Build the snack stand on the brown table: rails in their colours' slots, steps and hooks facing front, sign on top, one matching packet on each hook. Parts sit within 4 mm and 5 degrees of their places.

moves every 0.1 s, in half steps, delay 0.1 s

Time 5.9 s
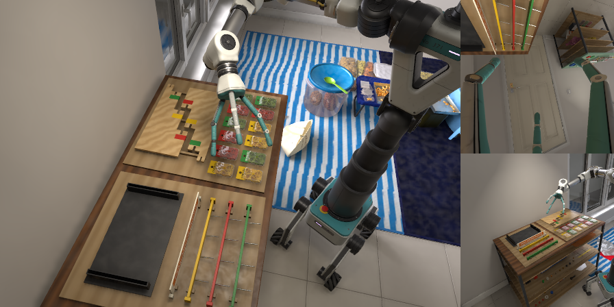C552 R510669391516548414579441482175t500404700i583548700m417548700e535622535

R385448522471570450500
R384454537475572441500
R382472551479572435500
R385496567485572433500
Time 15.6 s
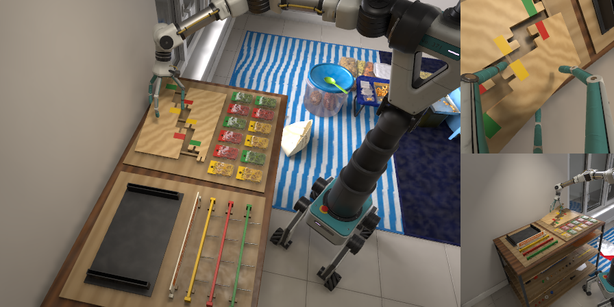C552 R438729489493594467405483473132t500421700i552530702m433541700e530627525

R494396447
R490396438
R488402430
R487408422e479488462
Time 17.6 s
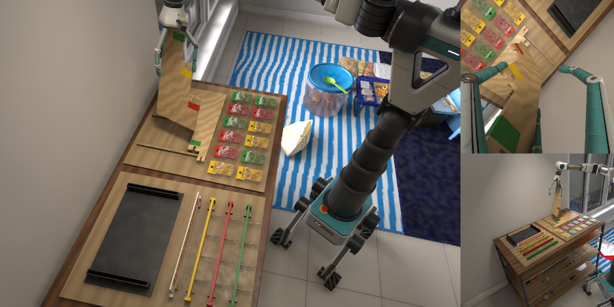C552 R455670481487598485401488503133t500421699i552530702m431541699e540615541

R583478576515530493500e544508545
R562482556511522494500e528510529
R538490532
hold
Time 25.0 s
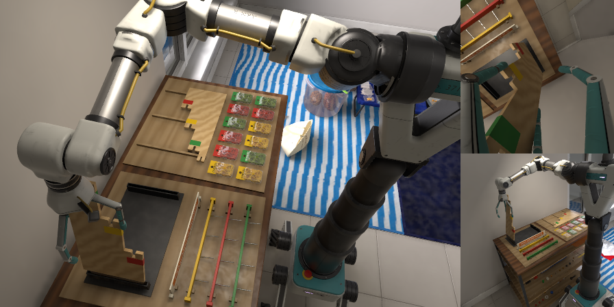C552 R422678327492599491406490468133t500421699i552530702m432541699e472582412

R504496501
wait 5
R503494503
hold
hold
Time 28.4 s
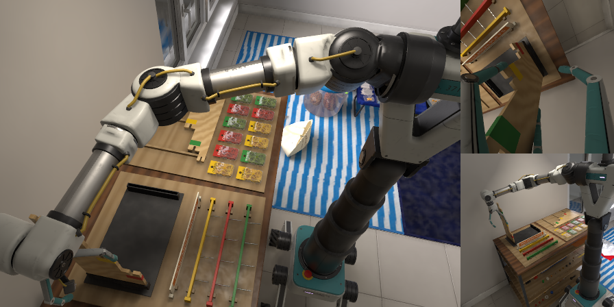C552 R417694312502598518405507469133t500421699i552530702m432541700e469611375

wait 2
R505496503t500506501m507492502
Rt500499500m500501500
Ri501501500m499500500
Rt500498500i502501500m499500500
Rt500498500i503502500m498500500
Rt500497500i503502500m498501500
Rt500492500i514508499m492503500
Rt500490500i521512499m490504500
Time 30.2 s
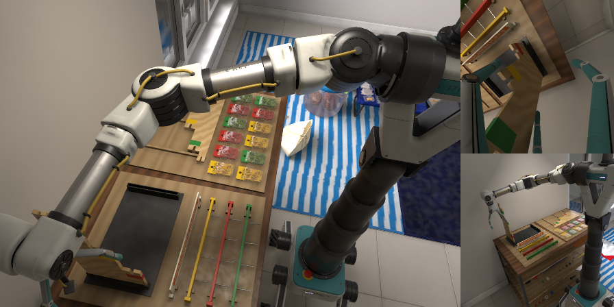C552 R417694312502598518405507469167t500409699i578545700m422545699e469611375

R518472452
R542460440e509502455
R576450442e502492480
R607446453
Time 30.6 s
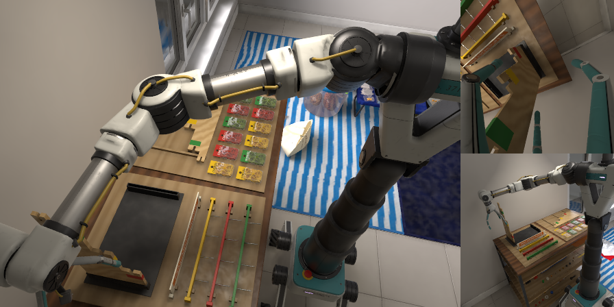C552 R418691306502598518405508469167t500409699i578545700m422545699e470612370

R627444463
R635444469
R634444472499500498500
R630448473
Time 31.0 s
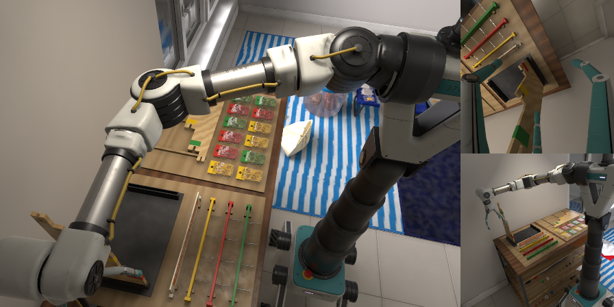C552 R435683299501598518405507469167t500409699i578545700m422545699e469610372

R606456478
R579468485
R548480491
R524490496
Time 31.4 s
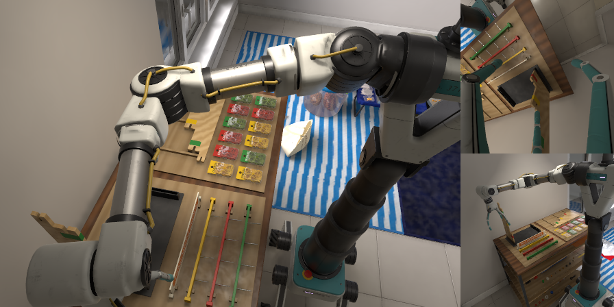C552 R453676295501598518405507469167t500409699i578545700m422545699e469609373

hold
hold
hold
B499500500
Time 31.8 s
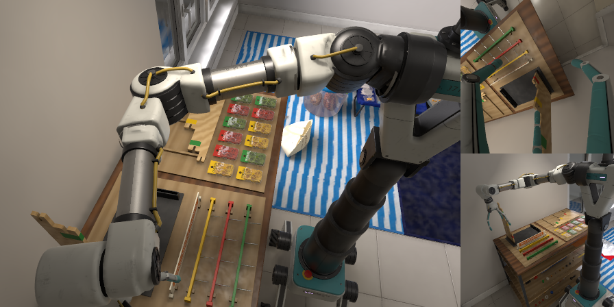C552 R455675294502598518405508469167t500409699i578545700m422545699e469609373

B492501496
B478502490
B462505483
B449506478
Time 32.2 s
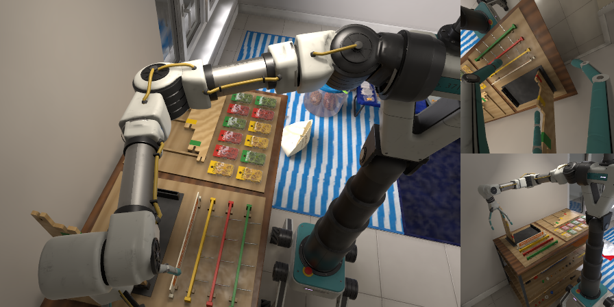C552 R455676301503598519405508471167t500409699i578545700m422545699e470609378

B442508474
B440508473
B443508474
B451506478
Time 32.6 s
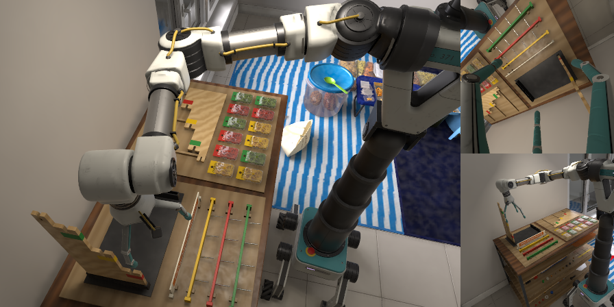C552 R458675337504598518403508478167t500409699i578545700m422545699e478609409

B464504483
B481502490
B490501495
B485500493
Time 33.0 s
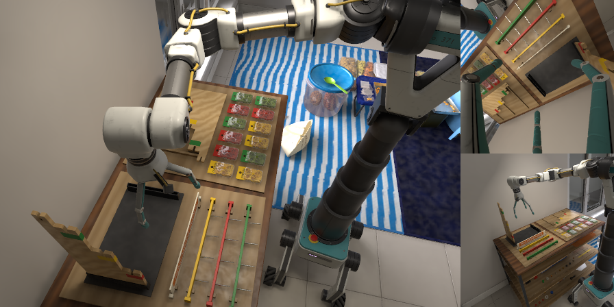C552 R462675356504598517402507482167t500409699i578545700m422545699e485609430

B470500487
B455501481
B445502476
B438501475
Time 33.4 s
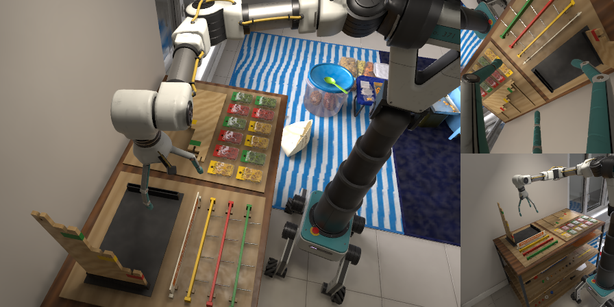C552 R464675372505598518401508486167t500409699i578545700m422545699e489609445

B440501474
B446501477
B456501483
B471502487
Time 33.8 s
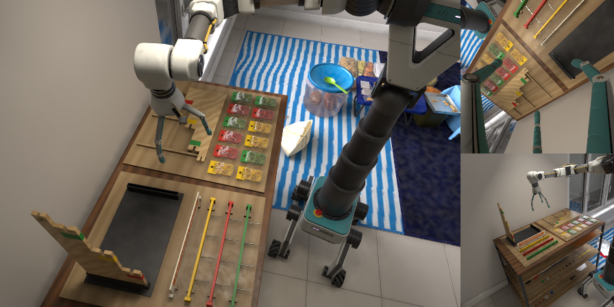C552 R468676408507598517401508493167t500409699i578545700m422545699e500608479

hold
hold
hold
hold
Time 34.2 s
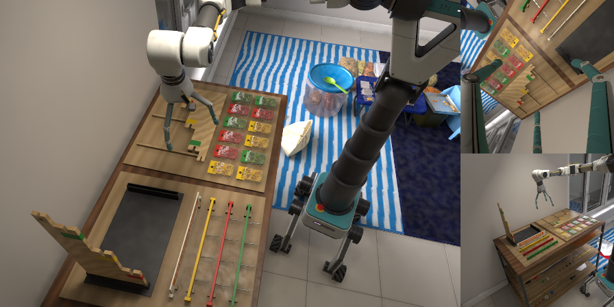C552 R471675414507598517400508494167t500409699i578545700m422545699e505608489

hold
hold
hold
hold
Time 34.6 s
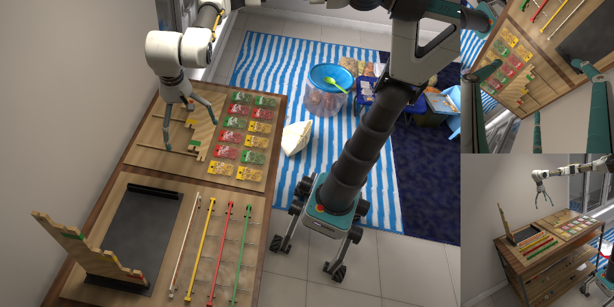C552 R471675415507598517400508494167t500409699i578545700m422545699e504608489

hold
R505498503
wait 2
R505500503
hold
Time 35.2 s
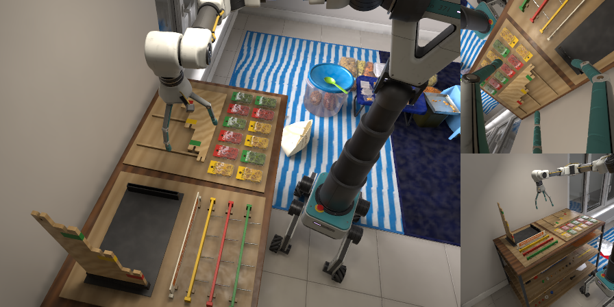C552 R471675414507598517400508494167t500409699i578545700m422545699e504608489

hold
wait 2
R504502505499494498500
R506506511499488496500
R505512522498476494500
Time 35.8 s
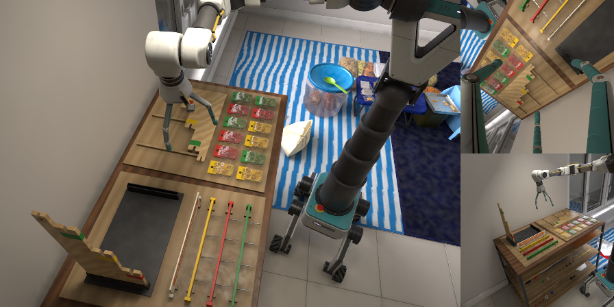C552 R471675415507598517400508494167t500409699i578545700m422545699e505608489

R505516530498466492500
R506520538496456489500
R507522540496452487500
R507524540496450487500
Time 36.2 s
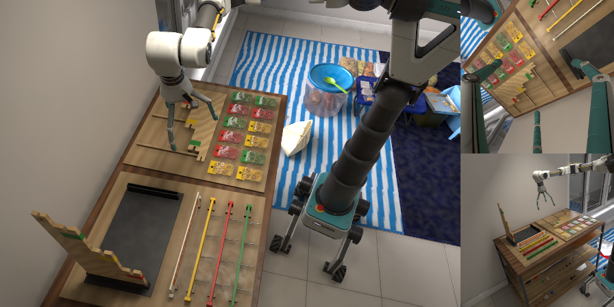C552 R471677418508598517403512478167t500409699i578545700m422545699e505607493

R507524542496450487500
R507524540496450487500
R507524542496450487500
R507524542496450487500
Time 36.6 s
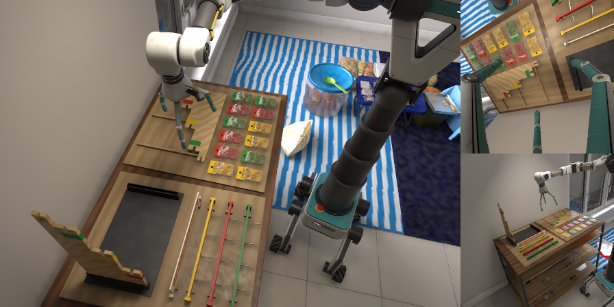C552 R472681425511598517414518453167t500409699i578545700m422545699e506605498

R507524542494450487500
R507524542496450487500
R505522541494450489500
R507524540496450489500
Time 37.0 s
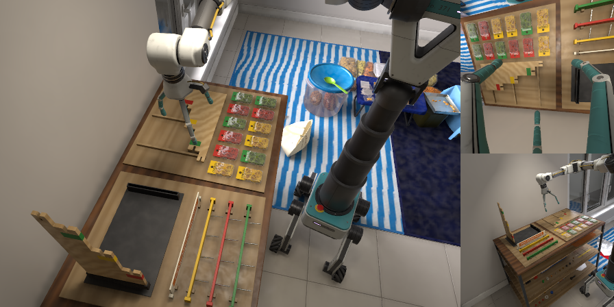C552 R473685431513597518431522431167t500409699i578545700m422545699e507603502

R507524540496448489500
R507522542496448487500
R507522542496448487500
R507522540496450487500
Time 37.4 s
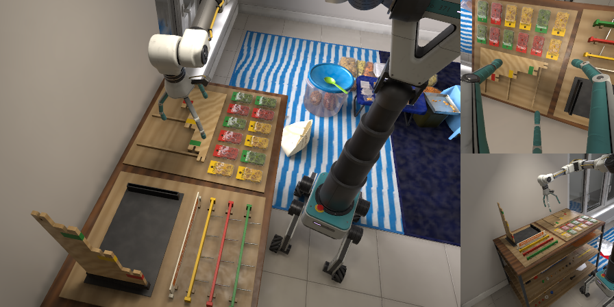C552 R473688437514597520455524414167t500409699i578545700m422545699e508601505

R507524540496450487500
R507524540496450487500
R507524540496450487500
R507524542496450489500
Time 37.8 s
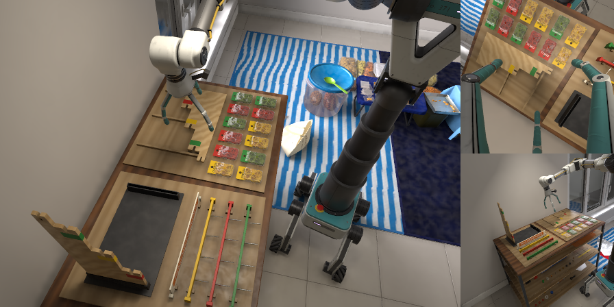C552 R474692443516596522482525405167t500409699i578545700m422545699e508599508

R507524542496450489500
R507524540496450487500
R507524540496450487500
R507524540496450487500
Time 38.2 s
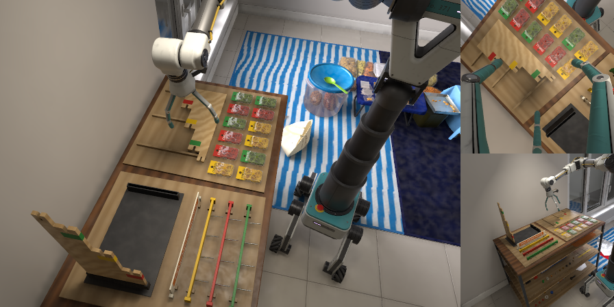C552 R475696450516596524510523403167t500409699i578545700m422545699e509597510

R507524540494450487500
R509524541496450487500
R507524542496450489500
R507522542496450489500
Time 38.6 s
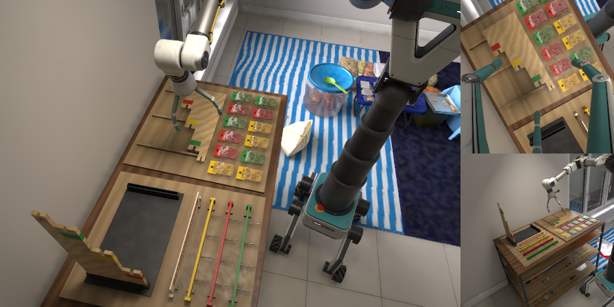C552 R475699456517595526537518409167t500409699i578545700m422545699e510596512

R507522542496448489500
R508522539496448487500
R508524539496450487500
R507524540496450487500
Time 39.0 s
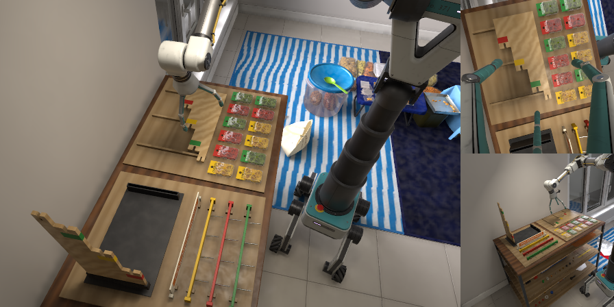C552 R476703462516595529562513423167t500409699i578545700m422545699e511594514

R507524542496450487500
R507524540494450487500
R509524541496450487500
R509524541496450489500
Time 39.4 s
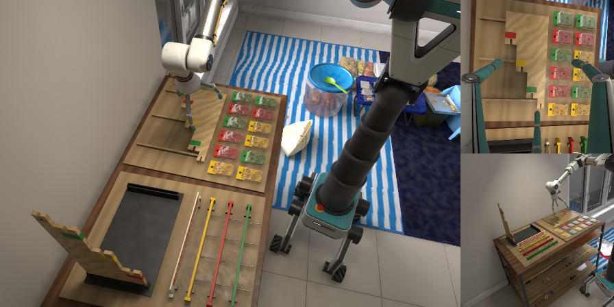C552 R476707468515594531581506442167t500409699i578545700m422545699e511592516

R509524541496450489500
R509524541496450489500
R507524542496450487500
R507522540496448487500
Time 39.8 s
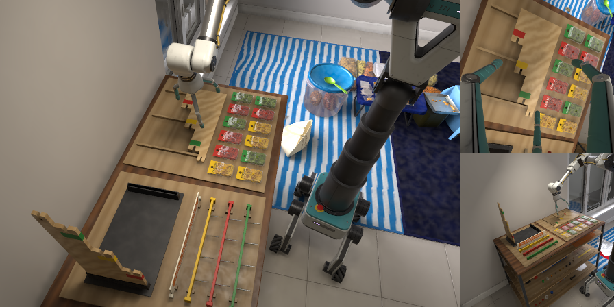C552 R477711475513594532594499466167t500409699i578545700m422545699e512590517

R507524540496448487500
R508524539496450487500
R509526541494450487500
R507532542494450489500
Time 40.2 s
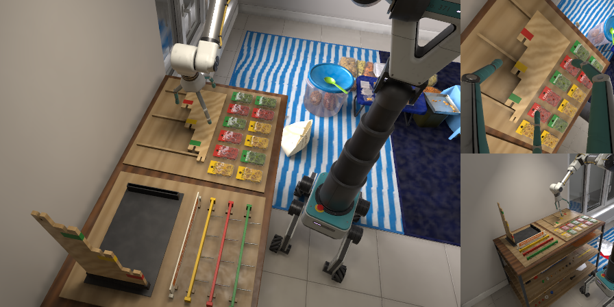C552 R477714481511594533599491493167t500409699i578545700m422545699e513588518

R507544542494452489500
R507566534497460490500
R506586525498468492500
R505588515
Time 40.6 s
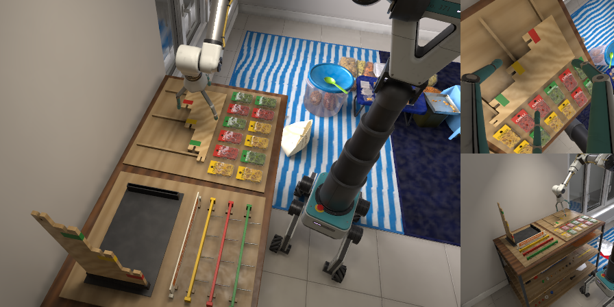C552 R478721487508594533597485519167t500409699i578545700m422545699e513587518

R505576509
R504548505
hold
hold
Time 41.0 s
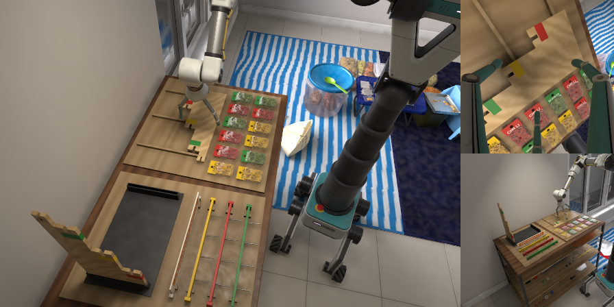C552 R478733489508594533595483527167t500409699i578545700m422545699e511595516

hold
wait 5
R503502501
R503504501
hold
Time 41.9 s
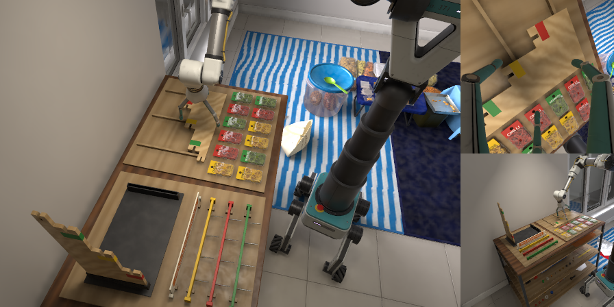C552 R478734489507594533595483527167t500409699i578545700m422545699e511595515

hold
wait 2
R503510501500498500500
R503522501
R503536501
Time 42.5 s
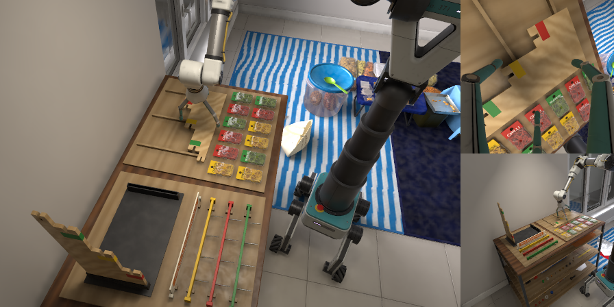C552 R478735489507594533595483527167t500409699i578545700m422545699e511596515

R503544501
R503544501
R503538503
R503526501
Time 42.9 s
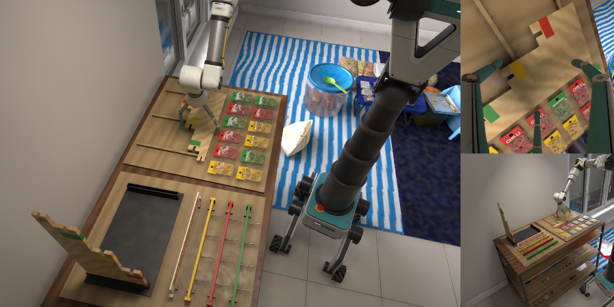C552 R478741489508594533594483528167t500409699i578545700m422545699e511601513

hold
hold
Rt500503500i498499500m503498500
Rt500509500i493496500m508495500
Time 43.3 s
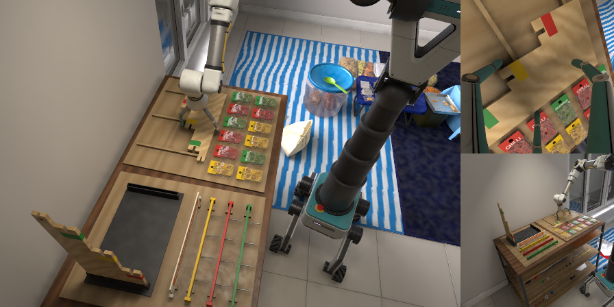C552 R478744489507594533594483528167t500409699i578545700m422545699e511603513

Rt500512500i490494500m511494500
Rt500512500i490494500m510495500
Rt500502501i498499501m503498501
Rt500504502i495497502m508493503
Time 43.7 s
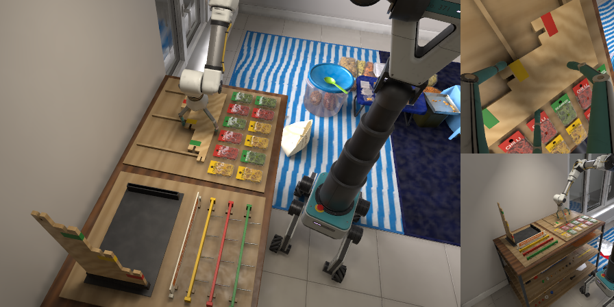C552 R478744489507594533594483528146t500420699i567539700m431541699e511603513

Rt500509502i490494502m514488503
Ri489494502
Rt500512501i491495501m515488502
Rt500512501m514487502
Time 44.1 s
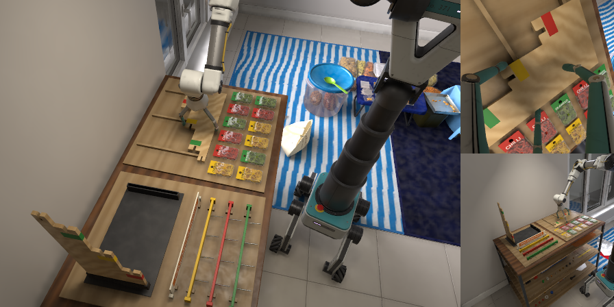C552 R478744489507594533594483528138t500421700i558534702m433541700e511603513

Rm514486502
Rm513485502
hold
Rm512484502
hold
R503496501
R503484503
R504468507
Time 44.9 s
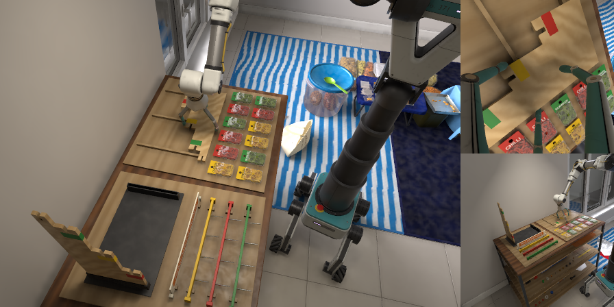C552 R478744489507594533594483528134t500422700i554531703m433542700e511603512

R506448511501500502500m512483502
R507430517
R507414523
R508404531e514438529
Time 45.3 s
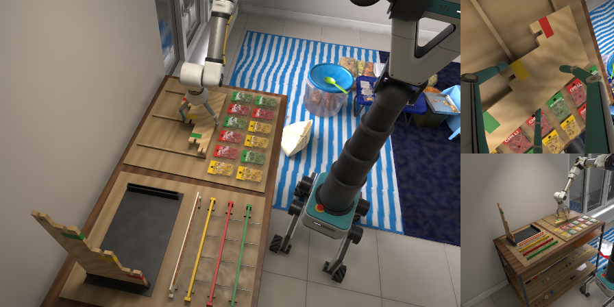C552 R478736490507594534595483528134t500421700i554531703m433541700e511598515

R511396541
R514394550
R518394562
R519396572
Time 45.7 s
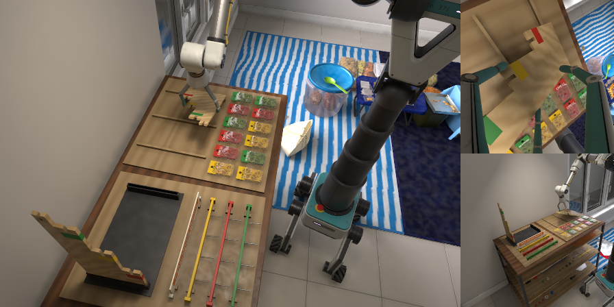C552 R479720496506594533595483528134t500421700i554531703m432541700e515584521

R522404581
R522410587
R523420589t501512502m512483502
R523426589e545440528
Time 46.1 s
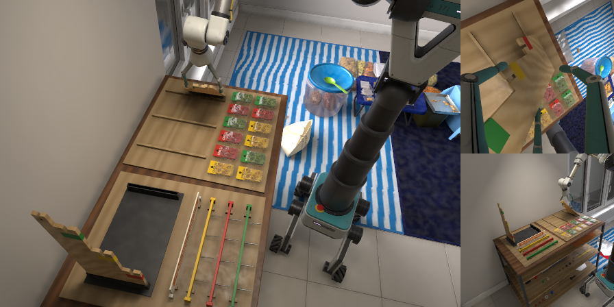C552 R482705509507594533595483528134t500421699i554531703m432541700e522568527

R520424582
R519414572
R513398553
R510388532502506499500
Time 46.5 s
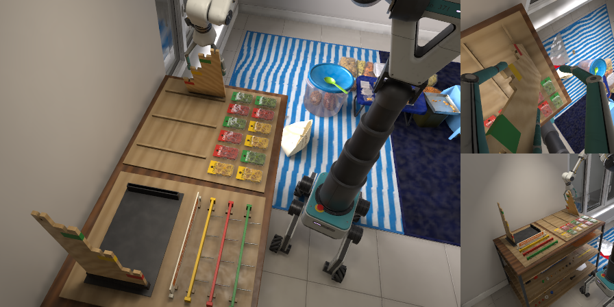C552 R484693521507594533595483528135t500421700i554531703m431540700e531555532

R500394506501518502500
R494414483501532504500
R487444466499544504500
R484468457500550506500
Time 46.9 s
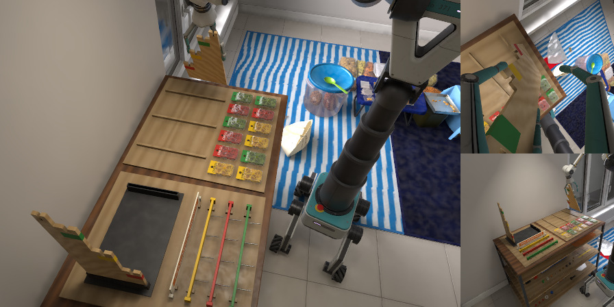C552 R485677522509594533597485519135t500421700i554531703m431540700e540546534

R480484452500552506500
R482490451500552506500
R482492451500554506500
R482492451500554506500
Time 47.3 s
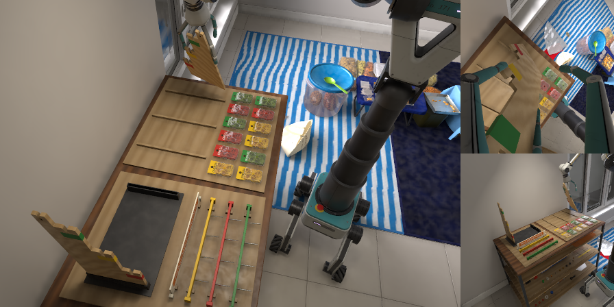C552 R481674515515594530599488491135t500421700i554531703m431540700e537548533

R484492451500554506500
R484492451501552508500
R484490451501552508500
R484490451501552508500
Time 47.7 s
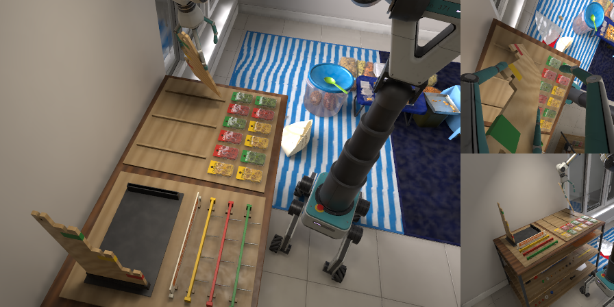C552 R479673506519595525592491463135t500421700i554531703m431540700e533551531

R482490451498554507500
R485492452498554507500m514485502
R485492452498554507500
R485492452501552508500
